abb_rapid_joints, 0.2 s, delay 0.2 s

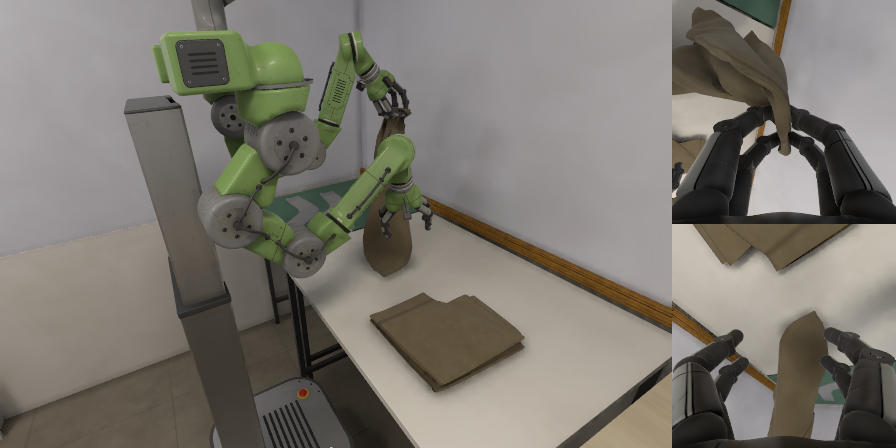R joints -2 -44 79 95 141 139 -17, 432 -131 241, 33 23 -91, -85 49 -18, 89, tips 18 -53 147, 18 52 146, -18 52 146, -18 -52 146. L joints -13 10 81 67 101 159 -51, 586 120 500, 67 0 -75, 73 22 65, 1, tips 18 4 147, 18 -12 147, -18 -6 147, -18 10 148. Torso joints 758. Base. Camera -119 -820 684, 39 81 -44, 89 -46 -6
T_ROB_R: MoveAbsJ [-1.7,-44.5,79.1,94.5,140.6,138.7,-17.0], vmax, fine, tool0;
T_ROB_R: g_MoveTo 89.4;
T_ROB_R: Set_thumb [18.4,-53.0,146.8];
T_ROB_R: Set_index [18.4,52.4,146.4];
T_ROB_R: Set_middle [-18.4,52.4,146.4];
T_ROB_R: Set_ring [-18.4,-52.4,146.4];
T_ROB_L: MoveAbsJ [-13.0,10.5,80.6,67.0,100.8,158.7,-51.3], vmax, fine, tool0;
T_ROB_L: g_MoveTo 0.5;
T_ROB_L: Set_thumb [18.1,4.4,147.3];
T_ROB_L: Set_index [18.4,-12.1,146.9];
T_ROB_L: Set_middle [-18.4,-5.9,147.4];
T_ROB_L: Set_ring [-18.4,10.2,147.9];
Set_torso [758.4];
Set_base [0.0,0.0,0.0];

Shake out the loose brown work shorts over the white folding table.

T_ROB_R: MoveAbsJ [-1.7,-43.4,76.9,95.8,140.5,138.9,-17.1], vmax, fine, tool0;
T_ROB_R: g_MoveTo 90.0;
T_ROB_R: Set_thumb [18.4,-53.2,146.8];
T_ROB_R: Set_index [18.4,52.7,146.4];
T_ROB_R: Set_middle [-18.4,52.7,146.4];
T_ROB_R: Set_ring [-18.4,-52.7,146.4];
T_ROB_L: MoveAbsJ [-13.4,10.5,86.6,64.9,106.1,151.2,-47.0], vmax, fine, tool0;
T_ROB_L: g_MoveTo 0.0;
T_ROB_L: Set_thumb [18.0,-24.1,128.3];
T_ROB_L: Set_index [18.4,27.9,120.5];
T_ROB_L: Set_middle [-18.4,33.7,118.2];
T_ROB_L: Set_ring [-18.4,-29.6,119.8];
Set_torso [762.7];
Set_base [0.1,-0.1,0.0];
